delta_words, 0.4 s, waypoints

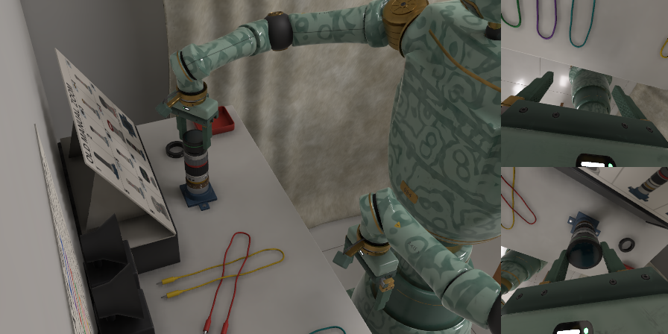R -116 884 1050, 0 100 0, -86 0 51, 58. L 251 956 693, 0 100 0, -40 0 92, 110. Base. Camera 1874, 1 68 73, 100 -2 0

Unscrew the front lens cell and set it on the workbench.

R right 4 up 28 away 5 cw 3 close 10 L right 0 B500500500
